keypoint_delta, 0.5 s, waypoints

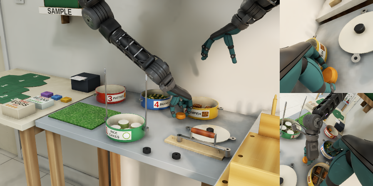R 297 252 1126, 0 100 0, -85 0 52, 96, tips 15 -12 123, 21 106 124, 4 106 125, -13 107 122. L 170 497 1170, -2 99 14, -98 2 -22, 24, tips 15 -19 124, 15 -73 125, 7 -44 69, -10 -41 62. Base. Camera 1294, 0 33 95, 100 0 0

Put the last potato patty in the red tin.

R500500500t500500500 L398457560516500505488500494t500495499i500505499m500500499r500499499
